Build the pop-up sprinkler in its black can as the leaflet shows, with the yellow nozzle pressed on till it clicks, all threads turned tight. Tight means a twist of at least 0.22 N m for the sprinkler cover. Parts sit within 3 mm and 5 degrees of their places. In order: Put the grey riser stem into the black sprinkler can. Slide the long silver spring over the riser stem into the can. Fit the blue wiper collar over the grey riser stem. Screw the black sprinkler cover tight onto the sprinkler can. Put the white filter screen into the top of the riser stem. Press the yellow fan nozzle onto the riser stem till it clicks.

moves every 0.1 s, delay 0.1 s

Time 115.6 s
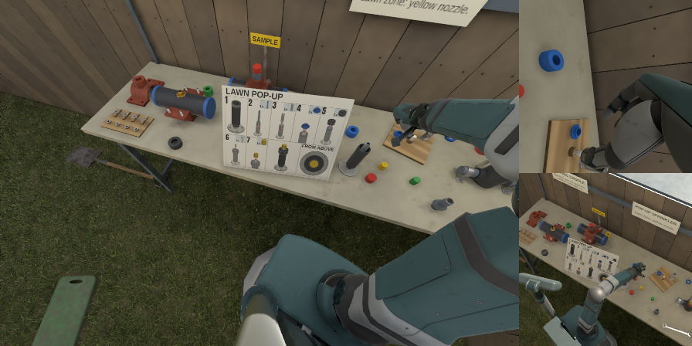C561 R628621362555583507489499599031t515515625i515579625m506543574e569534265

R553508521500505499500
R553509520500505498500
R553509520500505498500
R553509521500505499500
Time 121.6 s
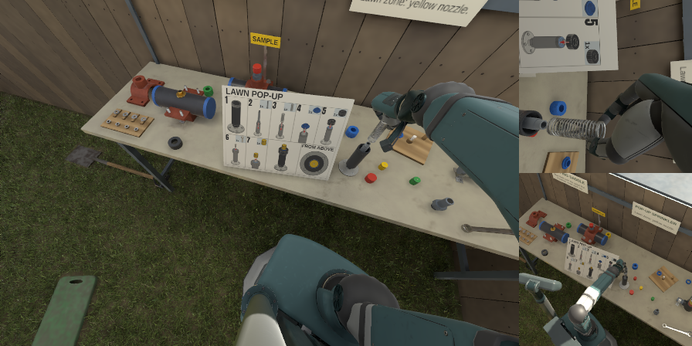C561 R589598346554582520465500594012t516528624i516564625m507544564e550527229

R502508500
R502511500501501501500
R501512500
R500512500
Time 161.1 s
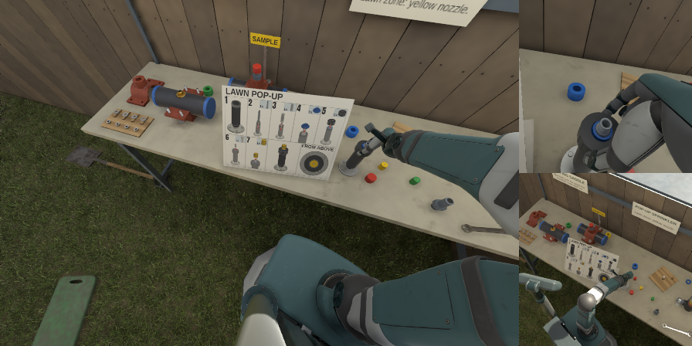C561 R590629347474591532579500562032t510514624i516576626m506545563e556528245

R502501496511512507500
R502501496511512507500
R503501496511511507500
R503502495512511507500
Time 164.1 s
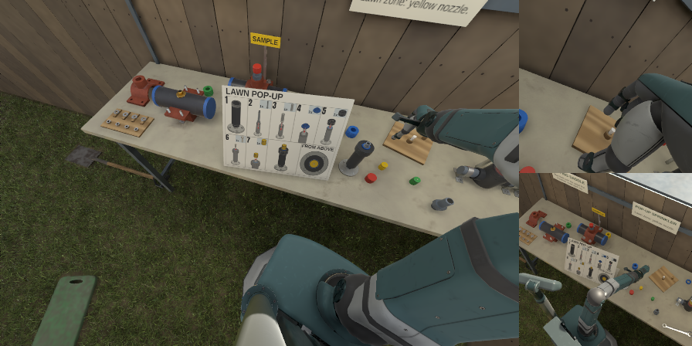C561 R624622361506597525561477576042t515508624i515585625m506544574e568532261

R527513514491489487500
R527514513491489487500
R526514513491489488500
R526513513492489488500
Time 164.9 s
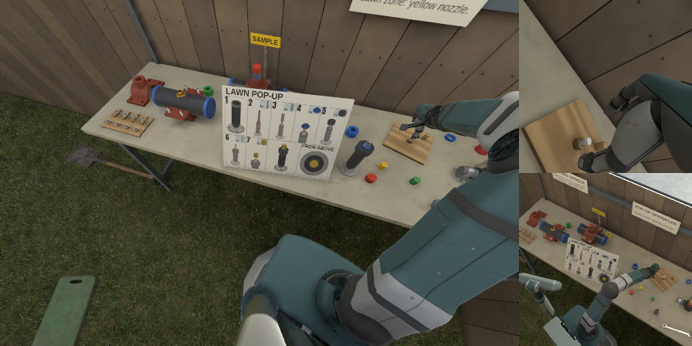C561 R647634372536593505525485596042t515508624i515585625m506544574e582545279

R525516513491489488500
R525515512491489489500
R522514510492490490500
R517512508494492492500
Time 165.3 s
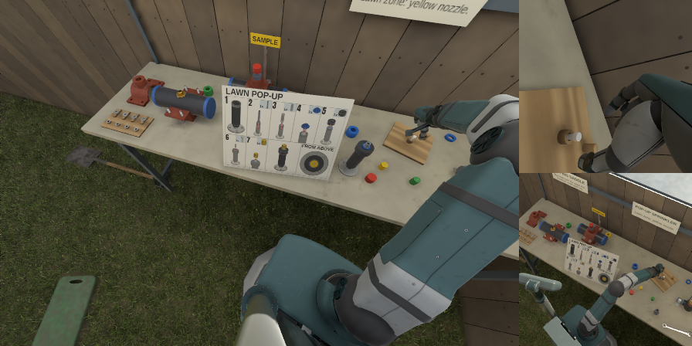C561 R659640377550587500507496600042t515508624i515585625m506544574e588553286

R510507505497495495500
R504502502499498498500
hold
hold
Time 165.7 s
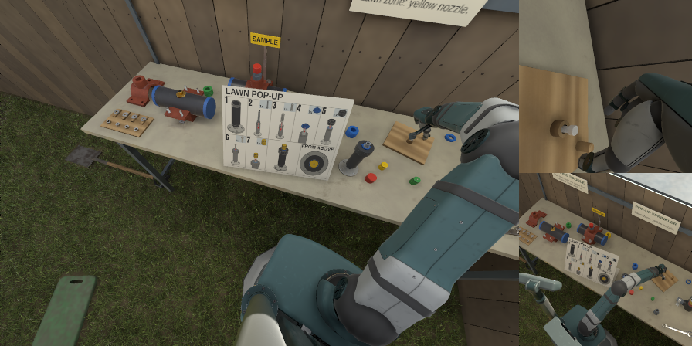C561 R662642379555583500501500600042t515508624i515585625m506544574e590555287

hold
hold
R500499499
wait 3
R501506500t500505500i500494500
R501511500
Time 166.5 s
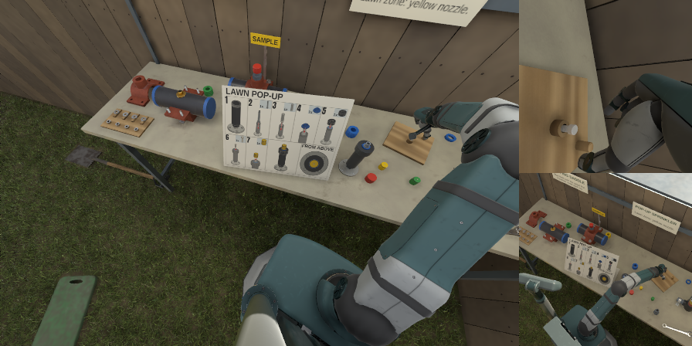C561 R662642379555583500501500600042t515508624i515585625m506544574e590556287

R500511500t500505500i500494500
R499507500t500504500i500495500
R500504500t500504500i500495500
R500503500i500495500
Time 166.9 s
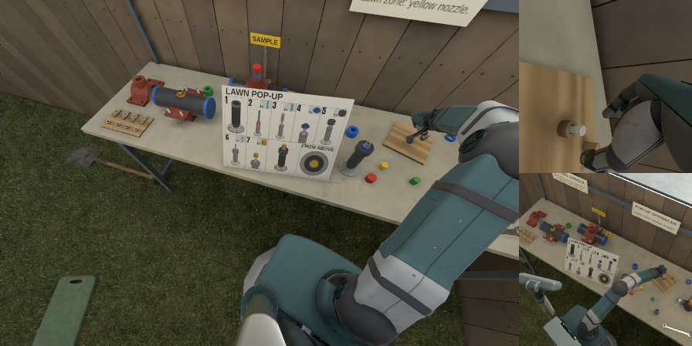C561 R662646379555583500501500600032t515514624i515578625m506544574e591557288

R500503500t500504500i500496500
R500503500t500504500i500496500
R500504500t500504500i500496500
R500504499t500504500i500496500
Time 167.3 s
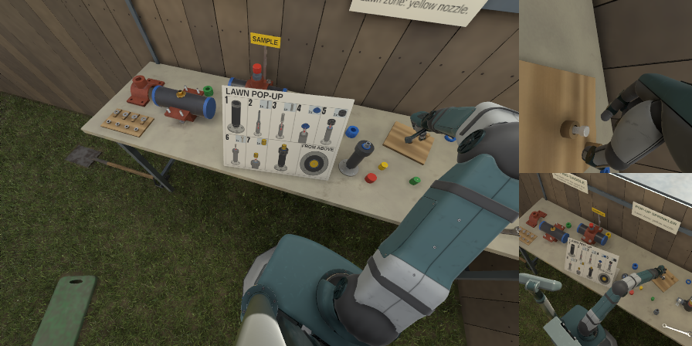C561 R663648379555583500501500600025t515518624i515573625m506544574e591558289

R500504499t500504500i500496500
R500504500t500504500i500496500
R500507500t500504500i500496500
R500509500t500504500i500496500
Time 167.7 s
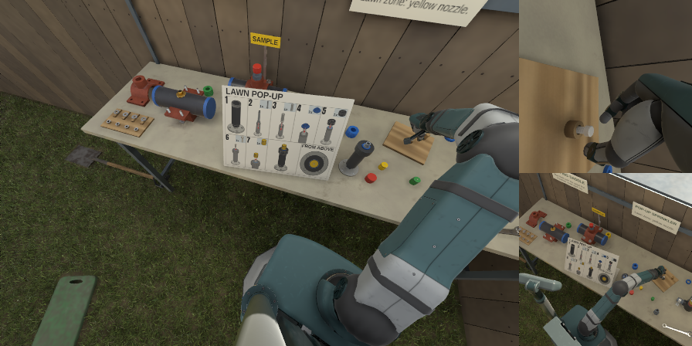C561 R662650379555583500501500600018t515523624i515568625m506544574e592558289

R500507500t500504500i500496500
R500503500t500504500i500496500
Rt500504500i500496500
Rt500504500i500496500
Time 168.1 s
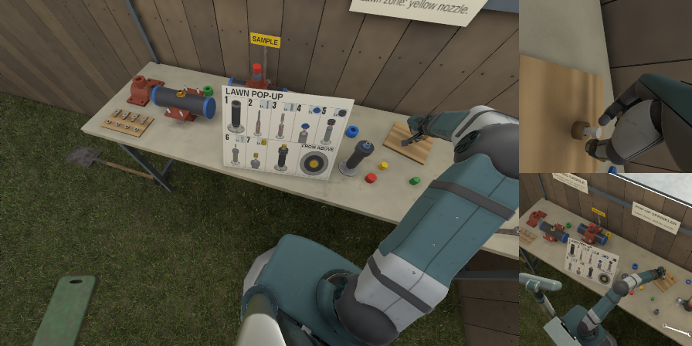C561 R662652379555583500501500600012t515527624i515564625m506544574e592559290

R500500500t500504500i500496500
Rt500504500i501496500
Rt500504500i501496500
Rt500504500i501496500
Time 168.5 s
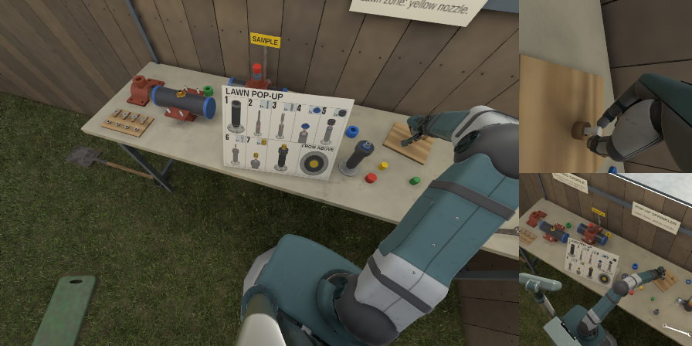C561 R662652379555583500501500600005t515531624i516559625m506544574e592559290

Rt500501500i500499500
Rt500504498i500495498m500500499
R500499500t501508497i501492497m500500497
R500491500t501510497i501491497
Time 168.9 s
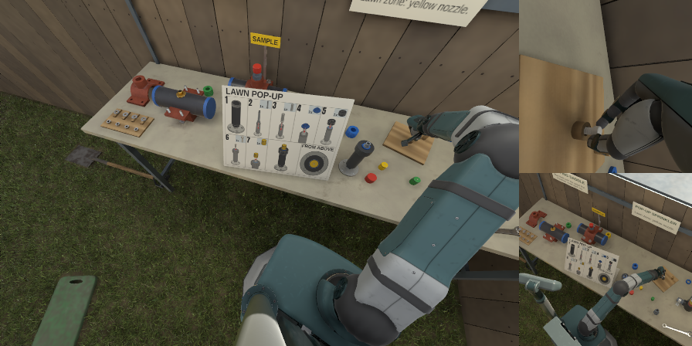C561 R662652379555583500501500600003t515532624i516558625m506544574e592559290

R499481499t501510497m500500497
R492473496500499500500m500500497
R483471492500498500500i502491497m500500497
R471471488500497500500m500500497
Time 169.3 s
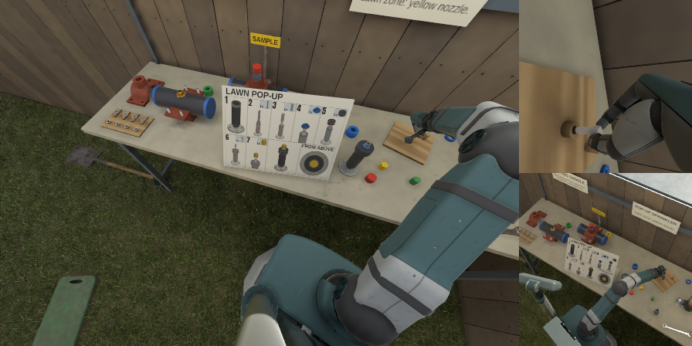C561 R660644377555583500500500600002t516534624i516557625m506544570e588553286

R463473484500496500500
R458475481500496500500m500500497
R456476480500496501500
R456477481499495501500
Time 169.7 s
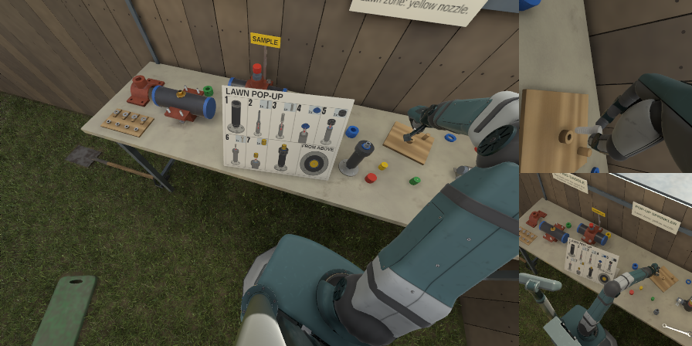C561 R645632371556583504495499600002t516534624i517557625m507544567e577541275

R456478481499495500500m500500497
R455480481500495500500
R455480480500494501500
R454480480499494501500
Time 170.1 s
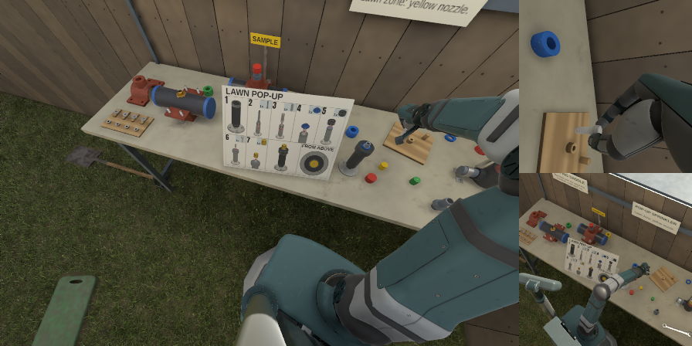C561 R626623363555583508487499599002t516534624i517557625m507544564e566532262

R454481480499493501500
R454482480499493501500
R454482481500493501500
R455484482500492500500
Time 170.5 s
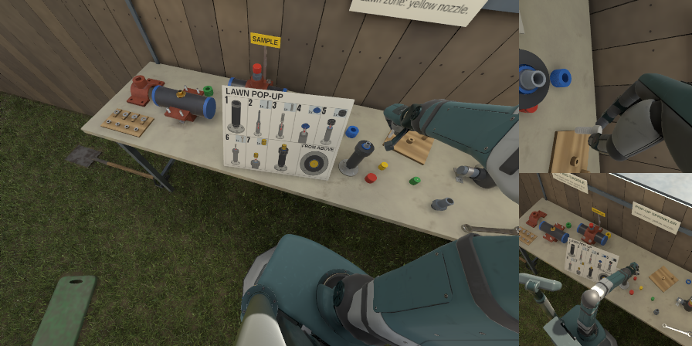C561 R607615354554583513477500597002t516534624i517557625m507544563e556528246

R459487483500492500500
R468492487499494501500
R477496491499496501500
R488499496
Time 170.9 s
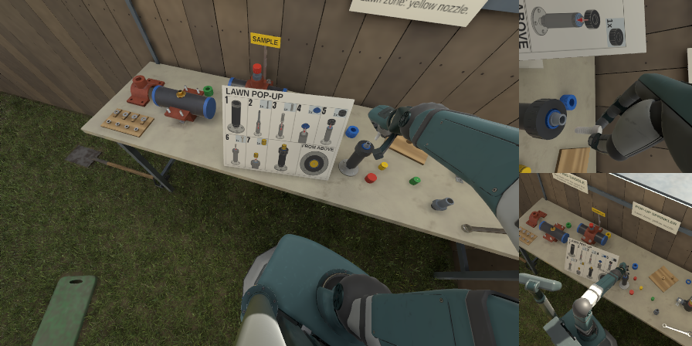C561 R592610348553583518468500595002t516534624i517557625m507544563e552527235

R495500499
hold
hold
R500504500502501501500
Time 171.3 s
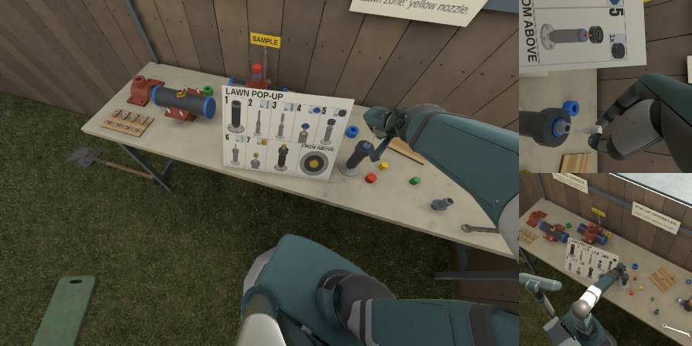C561 R590610347552583518467500594002t516534624i517557625m507544563e552527235

R500507500503502502500
R501509500
R501508499501501501500
R500507499
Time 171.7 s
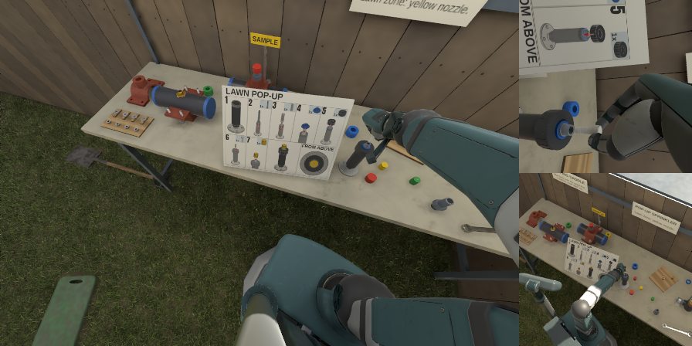C561 R590613347551584519469497595002t516534624i517557625m507544563e552527236

R500507500
R500509500
R500511500
R500510500
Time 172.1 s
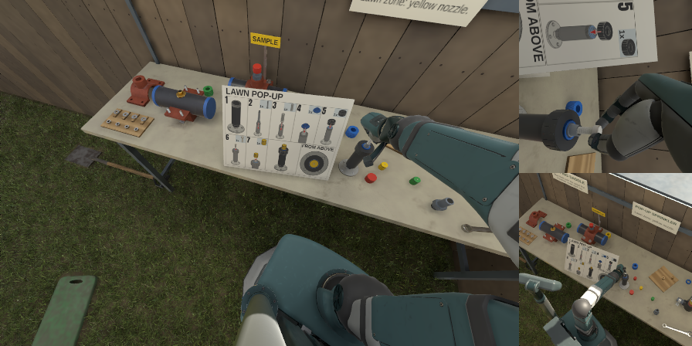C561 R590617347551584519470497595002t516534624i517557625m507544563e553527238

R500510500
R500508500
R500507500
Rt502508498i501490496m500501499
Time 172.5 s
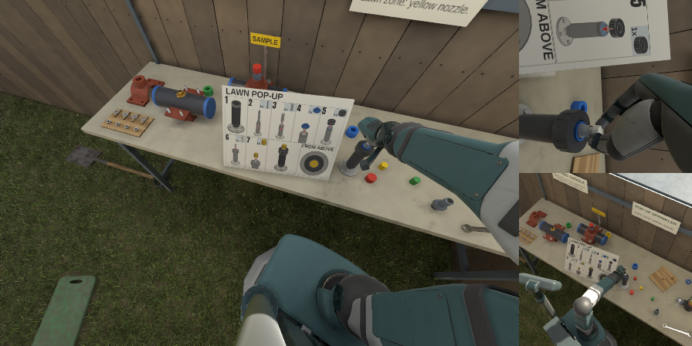C561 R590621347551584519470496595002t516534624i517557625m507544563e553527240

hold
hold
Rt500505499i500496499
R500499500t499501500i500501501m500499501
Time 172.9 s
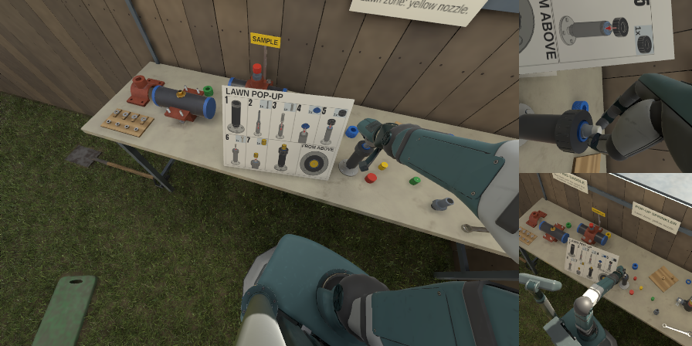C561 R590621347551584519470496595003t516533624i516556625m507545562e553527240

R500497500t499499499i500503500
R501496500t500496500i500504500
R504493500500502501500t500489500i500512500m500500502
R509491500500504502500t500482500i500520500m500498504
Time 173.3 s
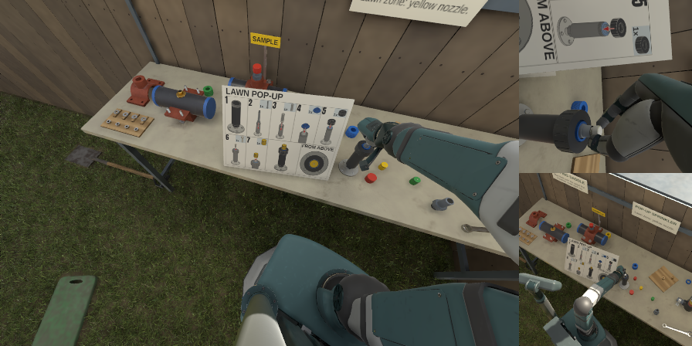C561 R590620347551584519470496595007t515530624i516561625m507544563e553527239

R517500501499508505500t500487500i500516500m500499506
R524513502498512508500i499509500m500500506
R529522502498514509500i499502500m500501506
R530524501499514509500m500501505
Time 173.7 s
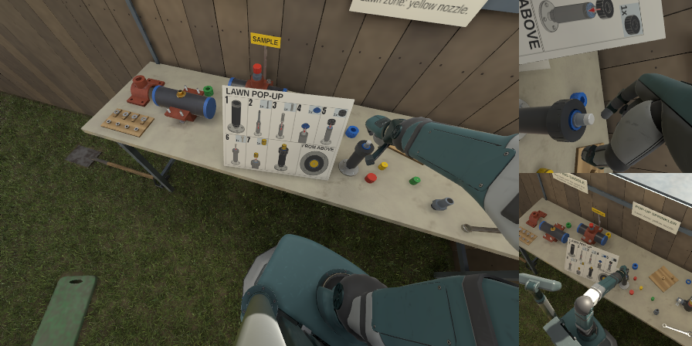C561 R598622347545588511483496599030t515516624i516578625m507543570e556528245

R530526500499514509500
R530528501499514509500
R530529501500515508500
R530529500500515508500
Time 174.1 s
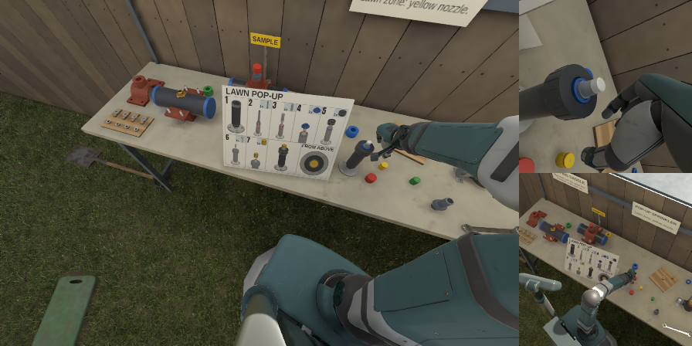C561 R609634347534594501505497600031t515515624i515578625m507544574e563530257

R530528500500514508500
R529528500500513507500
R524523499500511506500
R517516499500508504500
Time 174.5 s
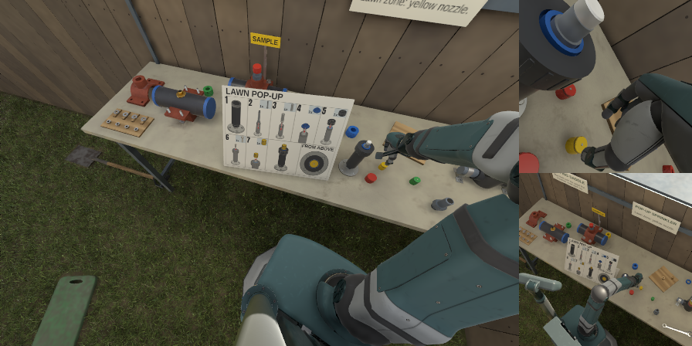C561 R621646347523597495526499597031t515515624i515578625m507544574e571535267

R508508499500504502500
R503503499
R501500499
hold
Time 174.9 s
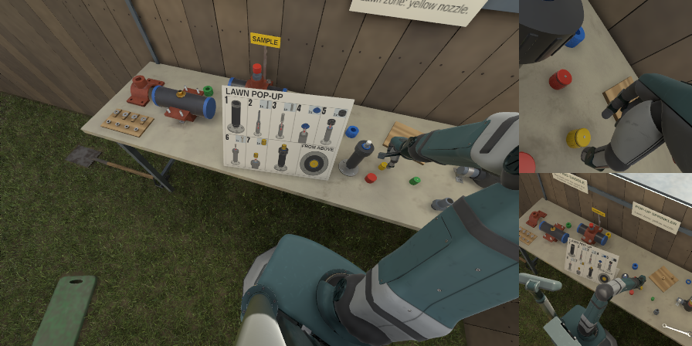C561 R624649347520598494531500595031t515515624i515578625m507544574e573536269

R500501500t500505500i500495500
R500506500
R500512499i500495500
R501516499t500504500i500495500
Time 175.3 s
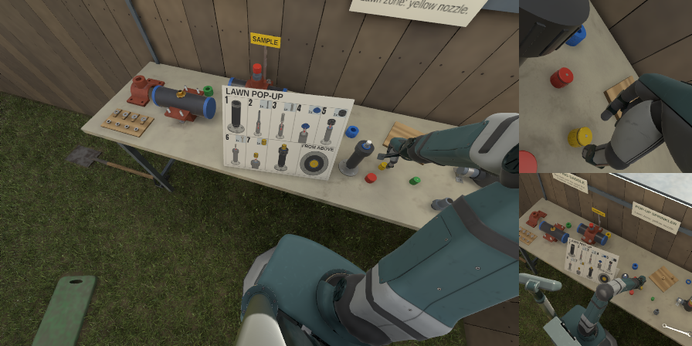C561 R624653347520598494531500595024t516520624i515573625m507544574e574537270

R500517499i500495500
R500515499t500503500i500495500
R500512500t500503500i500495500
R500507500t500503500i500495500
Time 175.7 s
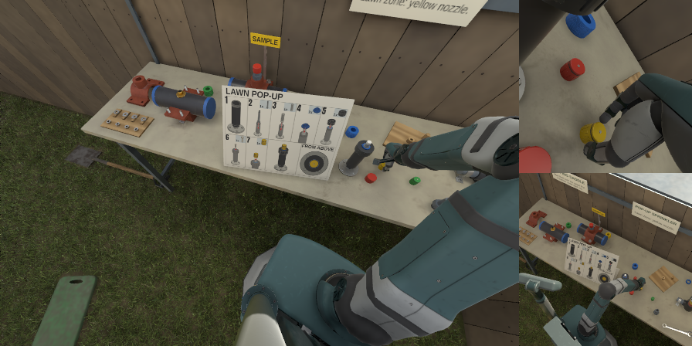C561 R624658347520598494531500595018t516523624i515568626m507544574e577539273

R500504500t499503500i500495500
Rt499503500i500494500
Rt499504500i500494500
Rt500499500i500498499
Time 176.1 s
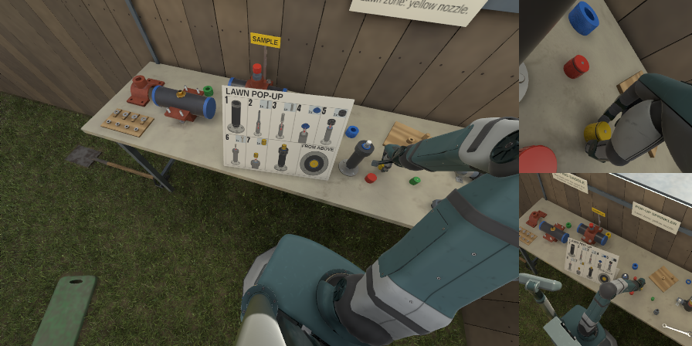C561 R624659347520598494531500595013t515525624i515563626m507544574e577540274

Rt501505499i501494498m500500499
Rt502512497i502489496m500500497
Rt502517496i502486495
Rm500500497
